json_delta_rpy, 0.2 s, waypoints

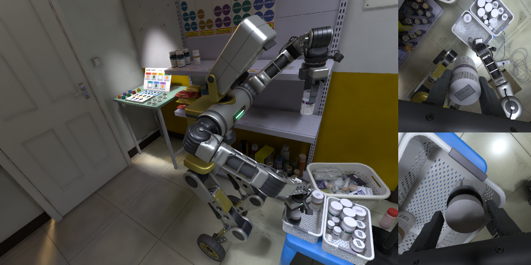R 376 41 522, -1 0 -100, -60 -80 1, 70. L 340 135 1112, 0 0 -100, 51 -86 0, 43. Base. Camera 424 -638 1448, -55 64 -53, 81 57 -15

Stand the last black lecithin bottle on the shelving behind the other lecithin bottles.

{"right": {"position": {"x": 0.6, "y": 0.0, "z": -12.3}, "rotation": {"roll": 0.1, "pitch": -0.2, "yaw": 0.0}}, "left": {"position": {"x": 0.0, "y": 0.0, "z": 0.2}, "grip": 0.30}}
